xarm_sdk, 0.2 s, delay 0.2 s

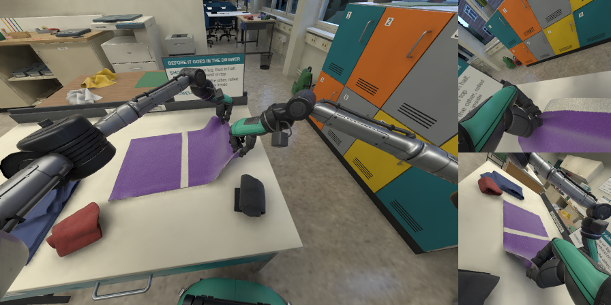R 500 18 885, 3 13 -99, 29 95 13, 0, tips 18 37 125, 21 51 126, 5 45 125, -13 46 122, -28 49 110. L 701 84 861, -1 -1 -100, -74 68 0, 0, tips 15 -35 125, 22 -50 126, 5 -50 126, -13 -47 122, -28 -49 109. Base. Head 6 36. Camera 172 8 1232, 68 8 -73, 10 -100 -2
right.set_servo_cartesian([500.4, 17.9, 885.1, 172.3, -0.5, 163.0])
right.set_gripper_position(0)
right.move_thumb(17.8, 37.2, 124.8)
right.move_index(20.9, 51.3, 125.9)
right.move_middle(5.5, 45.4, 124.5)
right.move_ring(-12.6, 46.4, 122.0)
right.move_little(-27.9, 48.7, 109.6)
left.set_servo_cartesian([701.2, 83.7, 860.6, 179.9, -0.5, -132.5])
left.set_gripper_position(2)
left.move_thumb(15.5, -35.0, 124.6)
left.move_index(21.6, -50.3, 125.6)
left.move_middle(4.6, -50.2, 126.0)
left.move_ring(-12.5, -47.0, 122.0)
left.move_little(-27.9, -48.9, 109.4)
base.move(0.0, 0.0, 0.0)
head.move(5.7, 35.5)

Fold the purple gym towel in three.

right.set_servo_cartesian([492.7, 37.4, 894.8, 175.4, -0.3, 169.6])
right.move_thumb(20.1, 75.4, 104.3)
right.move_index(18.7, 27.6, 114.8)
right.move_middle(5.5, 35.8, 119.3)
left.set_servo_cartesian([705.8, 109.2, 883.2, 179.7, -0.1, -137.6])
left.set_gripper_position(0)
left.move_thumb(20.2, -74.8, 104.4)
left.move_index(18.6, -27.2, 113.6)
left.move_middle(4.9, -37.1, 119.0)
left.move_ring(-12.5, -46.9, 122.0)
left.move_little(-27.8, -48.9, 109.4)
base.move(0.1, 0.0, 0.0)
head.move(5.5, 35.6)
